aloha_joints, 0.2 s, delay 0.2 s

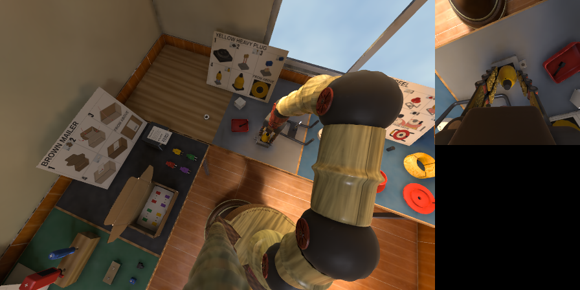R joints -32 26 32 96 0 27 -150, 484 287 844, 0 0 -100, -5 100 0, 49. Torso joints 256. Base. Camera 19 233 1720, 27 24 -93, 66 -75 0
[-0.565, 0.449, 0.554, 1.668, -0.007, 0.469, -2.618, 0.37, 0.256, 0.000, 0.000, 0.000]

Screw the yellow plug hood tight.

[-0.563, 0.452, 0.552, 1.664, 0.004, 0.476, -2.735, 0.25, 0.256, 0.000, 0.000, 0.000]
